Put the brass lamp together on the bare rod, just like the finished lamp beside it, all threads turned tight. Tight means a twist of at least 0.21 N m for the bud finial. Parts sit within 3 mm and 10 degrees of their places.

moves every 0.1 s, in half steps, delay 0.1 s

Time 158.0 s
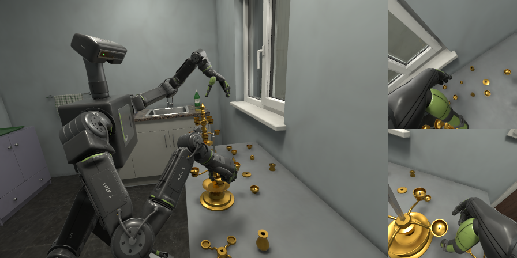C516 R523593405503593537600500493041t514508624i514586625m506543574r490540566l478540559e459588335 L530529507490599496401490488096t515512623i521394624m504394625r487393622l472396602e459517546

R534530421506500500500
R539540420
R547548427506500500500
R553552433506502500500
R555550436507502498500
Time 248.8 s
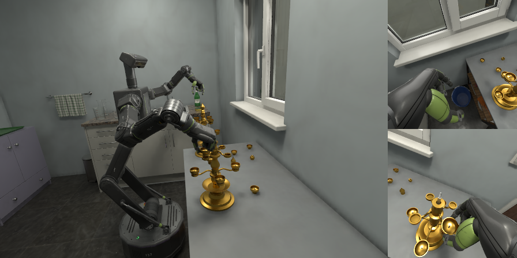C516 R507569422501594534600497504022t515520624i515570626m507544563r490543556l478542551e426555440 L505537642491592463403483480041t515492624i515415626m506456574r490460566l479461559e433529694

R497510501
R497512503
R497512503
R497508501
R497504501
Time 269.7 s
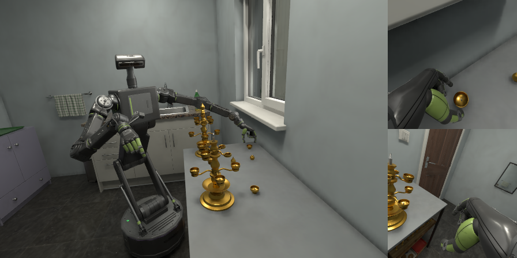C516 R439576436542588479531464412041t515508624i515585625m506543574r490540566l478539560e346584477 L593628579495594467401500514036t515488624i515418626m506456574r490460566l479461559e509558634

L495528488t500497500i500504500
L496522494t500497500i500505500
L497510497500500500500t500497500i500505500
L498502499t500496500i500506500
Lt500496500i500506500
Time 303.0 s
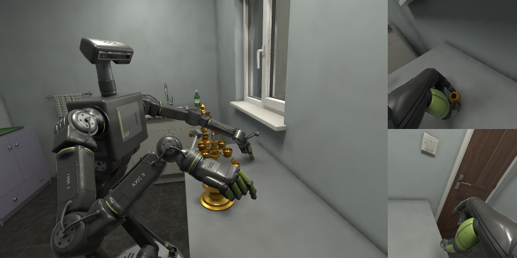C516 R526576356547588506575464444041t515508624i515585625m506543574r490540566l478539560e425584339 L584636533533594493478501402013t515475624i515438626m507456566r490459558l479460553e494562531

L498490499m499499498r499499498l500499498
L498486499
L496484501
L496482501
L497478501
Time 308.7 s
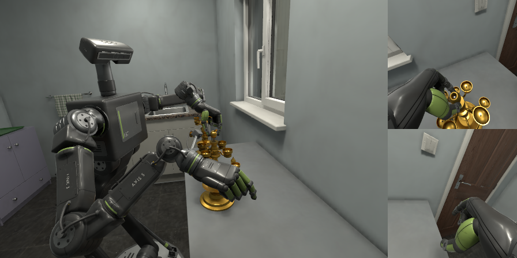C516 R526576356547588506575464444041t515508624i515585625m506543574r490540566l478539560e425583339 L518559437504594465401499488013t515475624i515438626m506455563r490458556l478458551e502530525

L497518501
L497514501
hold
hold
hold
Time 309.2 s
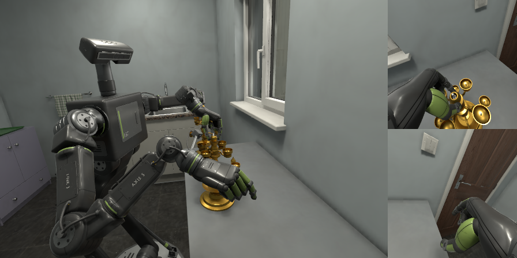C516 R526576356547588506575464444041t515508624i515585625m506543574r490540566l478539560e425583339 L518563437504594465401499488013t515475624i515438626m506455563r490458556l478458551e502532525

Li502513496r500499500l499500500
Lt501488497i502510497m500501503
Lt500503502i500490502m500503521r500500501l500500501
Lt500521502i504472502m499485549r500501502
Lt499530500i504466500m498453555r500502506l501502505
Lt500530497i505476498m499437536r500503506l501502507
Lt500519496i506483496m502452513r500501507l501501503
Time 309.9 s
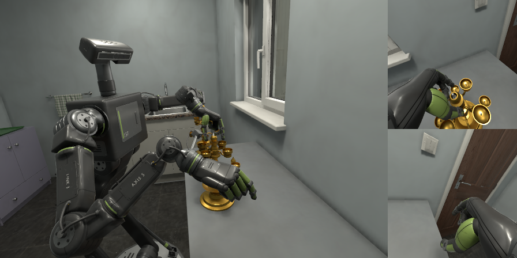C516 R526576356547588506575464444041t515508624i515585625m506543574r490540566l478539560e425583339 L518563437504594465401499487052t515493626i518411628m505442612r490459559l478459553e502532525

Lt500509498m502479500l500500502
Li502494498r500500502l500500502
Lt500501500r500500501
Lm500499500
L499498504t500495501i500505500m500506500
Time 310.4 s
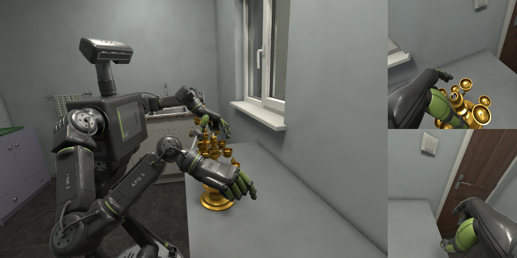C516 R526576356547588506575464444041t515508624i515585625m506543574r490540566l478539560e425583339 L518564437504594465401499488096t515512623i523396625m506394625r490460566l478460559e502533525

L499494510500496500500t500489501i500512500m500512500
L498490520502492501500t500486501m500512500
L504490533504486501500t500487500i500506498m500512500e496488513
L512494546504480499500t500488500i500509499m500512500e493488521
L522502562506476500500t500489500i500512500m500512500e489494534
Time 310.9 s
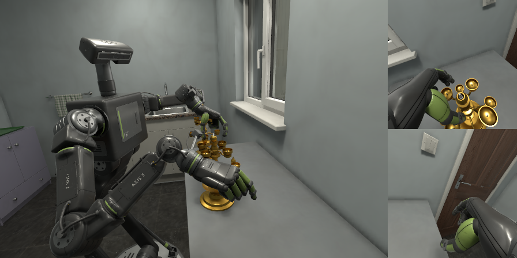C516 R526576356547588506575464444041t515508624i515585625m506543574r490540566l478539560e425583339 L519562442506594467402499480070t515495624i523410625m506410625r490460566l478460559e501531527

L532514576508472502500t500496500i500503500m500501500
L540528583510470503500t500490499i500504500m500503499r500500498l501500499
L543536581508470502500t500500499i500501500m500501500r500499500l501501500
L544544579508468502500t500495500i500505500m500506500r500500499l501500500
L543550575507468504500t500501500i500502500m500502500r500500501l500500501
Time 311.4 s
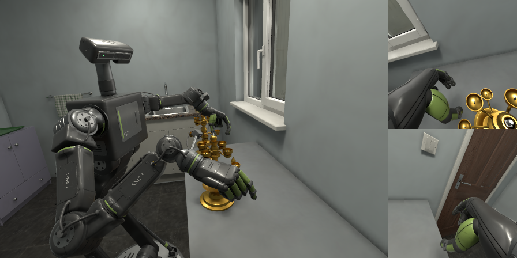C516 R526576356547588506575464444041t515508624i515585625m506543574r490540566l478539560e425583339 L529569463511596476411499455052t515485624i523419625m506418625r490460565l479461559e497533537

L540558570507466504500t500494500i500503500m500502500r500500499e487520521
L537562567507466504500t500502500i501500500m500500501r500500501e491518516
L533568566507466504500e492520510
L530570562505464504500i500499500
L527568559505464504500m500500499
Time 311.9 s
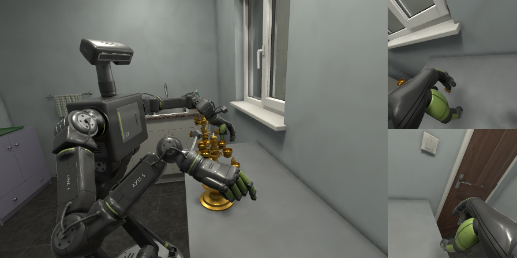C516 R526576356547588506575464444041t515508624i515585625m506543574r490540566l478539560e425584339 L539586482513598486430499429049t515485624i524421625m506421626r490460566l479461560e493539544

L523572558506466506500
L519568559504466506500
L516564562504464506500
L515558570504464508500
L512554573506466508500e496514501
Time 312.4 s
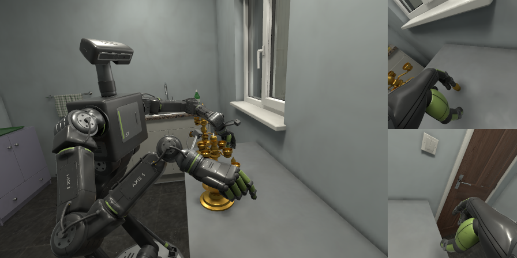C516 R526576356547588506575464444041t515508624i515585625m506543574r490540566l478539560e425584339 L545607501509599495460499408050t515486624i524421625m506421625r490460566l479461560e491548544

L509546575505468510500
L509536570503468509500
L504528558501472509500
L502518540502476507500
L503510522503482505500
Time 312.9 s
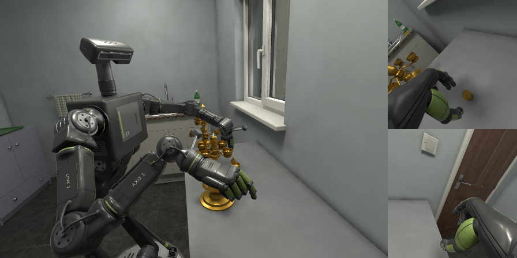C516 R526576356547588506575464444041t515508624i515585625m506543574r490540566l478539560e425583339 L547616517502600499484499401050t515486624i524421625m506421625r490460566l479461560e490550545

L501508509501486504500
hold
hold
hold
hold
hold
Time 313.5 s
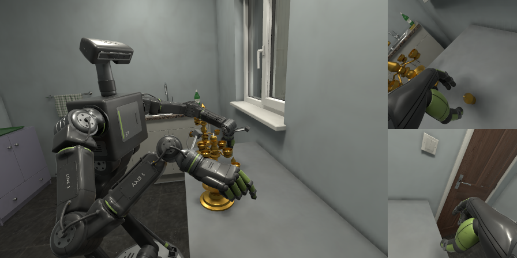C516 R526576356547588506575464444041t515508624i515585625m506543574r490540566l478539560e425583339 L548618519500600500493500400050t515486624i524421625m506421625r490460566l479461560e491551543

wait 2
L500496500
hold
L498498499
hold
L498502499t500495500i500505500m500504500
L505526497500498500500
L511552497502498501500t500495500i500505500m500504500
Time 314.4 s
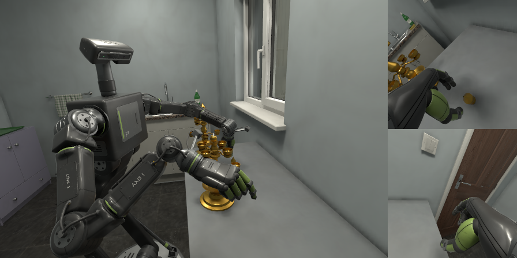C516 R526576356547588506575464444041t515508624i515585625m506543574r490540566l478539560e425583339 L548618519500600500493500400048t515485624i524422625m506422625r490460566l479461560e491551543

L513566500t500496500i500505500m500504500
L509566499t500497500i500505500m500504500e508526469
L504550499501498498500t500497500i500504500m500504500
L500530500t500497500i500504500m500504500
L497512501t500497500i500504500m500504500
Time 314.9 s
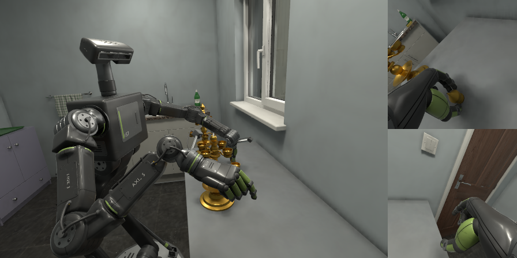C516 R526576356547588506575464444041t515508624i515585625m506543574r490540566l478539560e425583339 L551634519499600501494501400034t515478624i523431625m506429625r490460566l479461560e493558536

L497502501t500496500i500504500m500504500
Li500505500m500504500
Lt500496500i500505500m500504500
Lt500496500i500505500m500504500
Lt500496500i500505500m500504500
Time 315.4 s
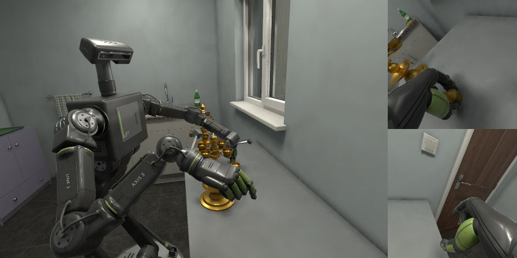C516 R526576356547588506575464444041t515508624i515585625m506543574r490540566l478539560e425583339 L551636519500600501494501400022t515474624i524438625m506435625r490460566l479461560e493559535

Lt500501500i500505500m500504500
Li500500499m500504501
Li500499499m500504500
Lm500505500
Lt500495499i500502500m500502499
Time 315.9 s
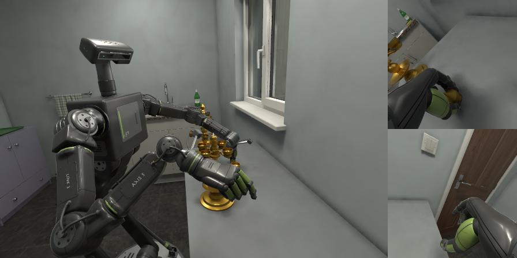C516 R526576356547588506575464444041t515508624i515585625m506543574r490540566l478539560e425583339 L551636519500600501494501400019t515474624i524440625m506441626r490460566l479461560e493559535

Lt501486497i499506499m500504498r500500498l500500498
Lt501479494i498509497m500507496r500500497l501500497
Lt501480494i498509497m499509495r500500497
Lt501488497i499506498m499507496r500500497l501499497
Lr500500497
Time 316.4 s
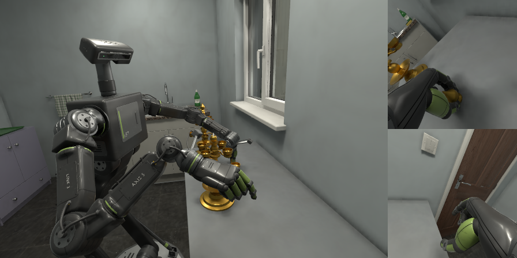C516 R526576356547588506575464444041t515508624i515585625m506543574r490540566l478539560e425583339 L551636519500600501494501400014t515471624i523442625m506441626r490460563l479461557e493559535

Lr500500497l500500498
L498494499r500500497l500500498
L498490499
L500486500r500499497l500499498
L499484502
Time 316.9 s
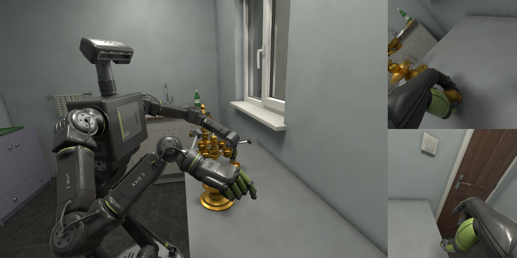C516 R526576356547588506575464444041t515508624i515585625m506543574r490540566l478539560e425583339 L551635519500600501494501400014t515471624i524442625m506442625r490460559l479460553e493559536

L497482501
L498478499500502500500m500507497r500499499l500499499
L499470497500506500500t501486497i499507498m500508497
L497460497500512500500t502484495m500509496r499499499
L497450491502518501500t502482495i498509497r499499499
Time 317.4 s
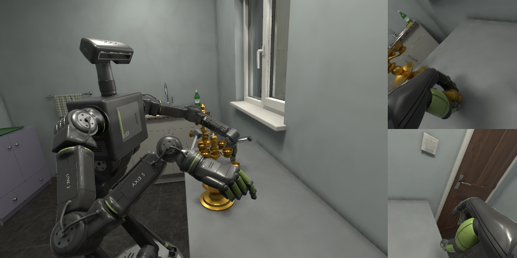C516 R526576356547588506575464444041t515508624i515585625m506543574r490540566l478539560e425583339 L551631519500600501492501400014t515471624i524442625m506442625r490459557l478458551e492557537

L498440480502524501500m499510495r500498499
L498430468502530501500e505464510
L498424460502534501500
L497424453502536501500
L494428448502538501500
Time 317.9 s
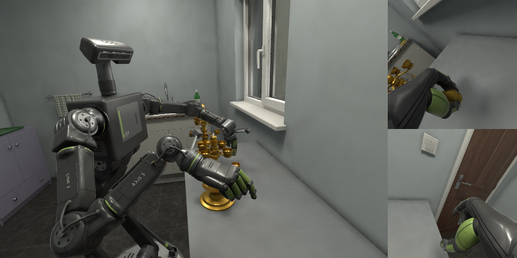C516 R526576356547588506575464444041t515508624i515585625m506543574r490540566l478539560e425583339 L551614512500600503469502405014t515470624i523441625m505442625r490457556l478458551e493549542

L493430445500538500500
L493432445500536500500
L490436446503536499500e508470494
L486438447503538499500e509468492
L483440448502538501500e506474496
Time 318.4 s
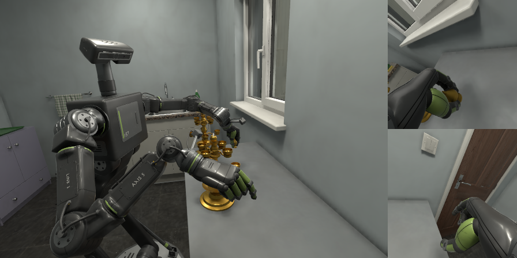C516 R526576356547588506575464444041t515508624i515585625m506543574r490540566l478539560e425583339 L550597498501600504438504421014t515470624i523441625m505442625r490457556l478458551e494541541

L483442448500536500500e506472494
L479442449500536500500e504474495
Re501500503 L474442450503538499500e504476493
L471442448501538498500e507472492
R497502501 L463448446502536501500
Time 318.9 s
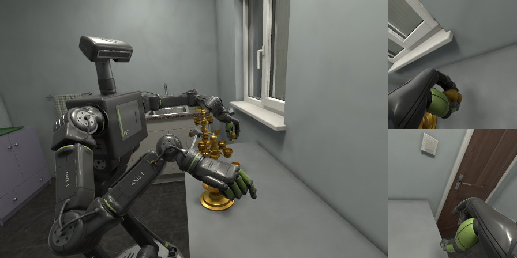C516 R526576356547588506574464444041t515508624i515585625m506543574r490540566l478539560e424583339 L545581484503600505415505448014t515470624i523441625m505442625r490457556l478458551e496534540

L460436441501536498500
L455438437501536498500
L450438433500536500500
L446438432502536501500
L445440430501534498500
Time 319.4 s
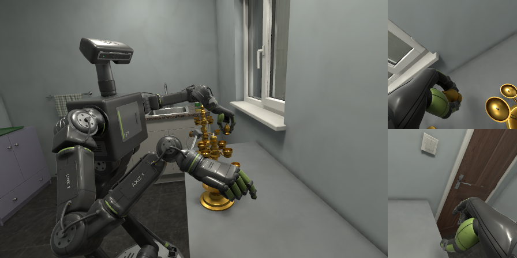C516 R526576356547588506575464444041t515508624i515585625m506543574r490540566l478539560e425584339 L533564465505600505402506483014t515470624i523441625m505442625r490457556l478458551e499525533

L445442430501534498500e512464458
L446448434501534498500e509464459
L448454439501534498500
L459466451500530500500
L471480465500526500500t501484495i498510496
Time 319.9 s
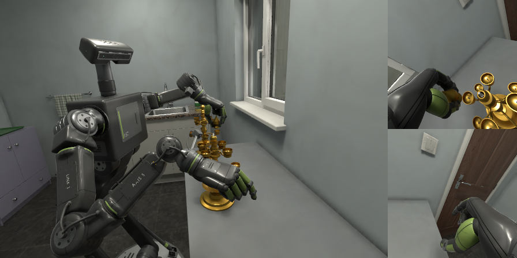C516 R526576356547588506575464444041t515508624i515585625m506543574r490540566l478539560e425584339 L521552448508600504401508512014t515470624i523441625m505442625r490457556l478458551e501518524

L485492482500520500500
L492498493500514500500
L496500499498506499500
L497498501
hold
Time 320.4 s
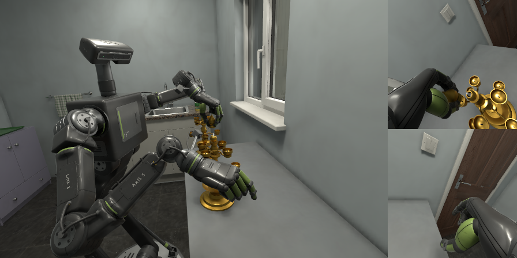C516 R526576356547588506575464444041t515508624i515585625m506543574r490540566l478539560e425584339 L517550442509600503404508528014t515470624i523442625m505442625r490457556l478458551e501518522

hold
hold
hold
L497498503
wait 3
L499498496
L499500489497500501500
L499502483
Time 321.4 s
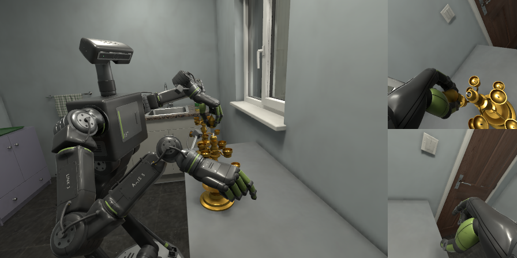C516 R526576356547588506575464444041t515508624i515585625m506543574r490540566l478539560e425584339 L517550442509600502404508528014t515470624i523442625m505442625r490457556l478458551e502518522

L500506481497500501500
L499510483497498503500
L499512485
L500508494
L498502499
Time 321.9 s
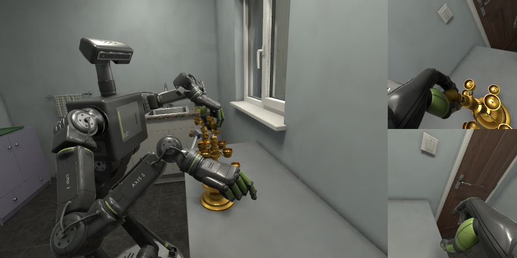C516 R526576356547588506575464444041t515508624i515585625m506543574r490540566l478539560e425584339 L517553437507600500404507527014t515470624i523442625m505442625r490457556l478458551e503520518

L497502503498500499500
L497504503
L499506504
L499508502
L499508502
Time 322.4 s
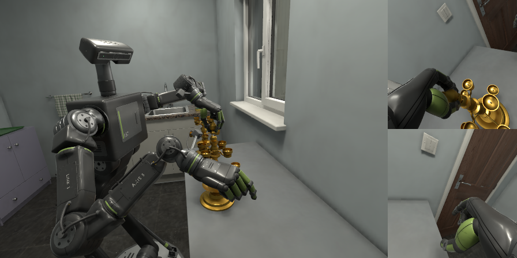C516 R526576356547588506575464444041t515508624i515585625m506543574r490540566l478539560e425584339 L517555437507600500404507527014t515470624i523442625m505442625r490457556l478458551e503521518

L497506501
hold
hold
L495502503500500506500t500491498i499504499m500505498
L492502504499500510500t500501500i500501500m500501500
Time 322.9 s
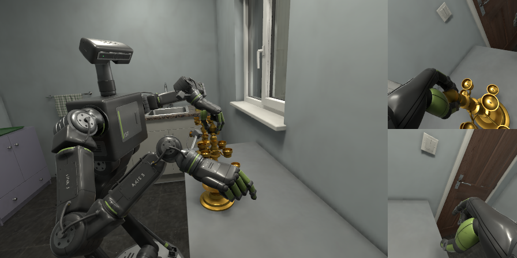C516 R526576356547588506575464444041t515508624i515585625m506543574r490540566l478539560e425584339 L517556436508600500404507526014t515471624i523443625m505442625r490457556l478458551e503522518

L492504504501500511500t500502500i500498500m500498500
L495504503503498511500t500504500i500497500m500497500
L495502503502496507500t500508500i500489500m500489500r500501502l500501501
L495498503499490502500t500505500i500488500m501488500r500504504l501502505e500490494
L497498503500460500500i500490500m501490500r500501505l500501503e499462470
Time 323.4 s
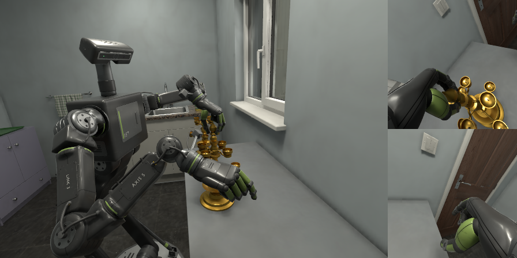C516 R526576356547588506575464444041t515508624i515585625m506543574r490540566l478539560e425584339 L517557437500600501403500525025t515476624i523436625m505436625r490457556l478458552e503522517

L499496502500426500500i500497500m501497500r500501503l501502503e494426441
L498494499500410500500m500501500r499499504l501502503e484406425
L498492499500408500500t501499500m500502500e475406422
L497492501500408500500i500501500r500500503l500500502e467414420
L499494504500408500500r500500502e461424420
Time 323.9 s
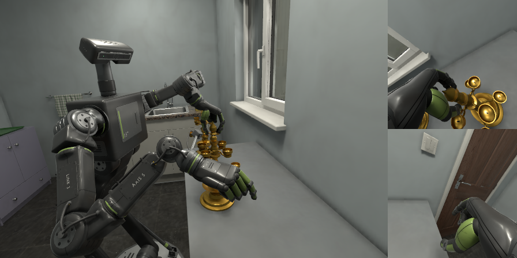C516 R526576356547588506575464444041t515508624i515585625m506543574r490540566l478539560e425584339 L516556436499600500407500463035t515478624i523428625m506428625r490459563l479462557e500504503

L499494504501408498500l500500501e456436421
L499494504501408498500r500501501l500500501e455448420
L499494502500408500500r500501501e466476430
L500494500500410500500e501524452
L497496501500412500500
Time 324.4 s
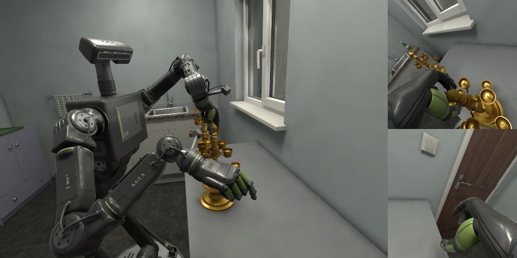C516 R526576356547588506575464444041t515508624i515585625m506543574r490540566l478539560e425584339 L517555436501600501468501405034t515478624i523429625m506429625r490460565l478462559e489488483

L498496506499418502500e499516466
L499492504500446500500e484494472
L497486501500478500500
hold
hold
